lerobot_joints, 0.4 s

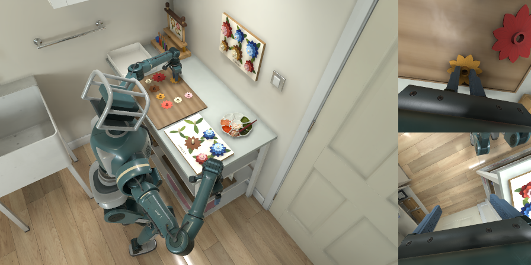R joints 109 81 -88 124 -75 105 -135, 331 -337 182, 0 1 -100, -1 100 1, 110. L joints 79 59 -79 40 85 -87 -13, 498 603 31, -1 0 -100, -11 99 0, 21. Torso joints 310. Base. Camera 35 -843 1335, 26 57 -78, 92 -39 2
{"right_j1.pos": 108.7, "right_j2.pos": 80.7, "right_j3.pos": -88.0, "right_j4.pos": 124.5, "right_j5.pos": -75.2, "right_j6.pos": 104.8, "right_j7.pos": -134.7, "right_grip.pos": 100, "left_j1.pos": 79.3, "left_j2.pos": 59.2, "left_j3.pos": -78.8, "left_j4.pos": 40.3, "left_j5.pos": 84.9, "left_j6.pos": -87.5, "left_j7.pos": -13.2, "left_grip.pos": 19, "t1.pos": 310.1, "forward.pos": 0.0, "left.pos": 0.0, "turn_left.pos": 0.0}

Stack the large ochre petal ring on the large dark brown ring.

{"right_j1.pos": 108.7, "right_j2.pos": 80.7, "right_j3.pos": -88.0, "right_j4.pos": 124.5, "right_j5.pos": -75.2, "right_j6.pos": 104.8, "right_j7.pos": -134.7, "right_grip.pos": 100, "left_j1.pos": 85.3, "left_j2.pos": 63.4, "left_j3.pos": -76.8, "left_j4.pos": 52.6, "left_j5.pos": 82.9, "left_j6.pos": -96.1, "left_j7.pos": -4.8, "left_grip.pos": 15, "t1.pos": 310.2, "forward.pos": 0.1, "left.pos": 0.0, "turn_left.pos": 0.0}
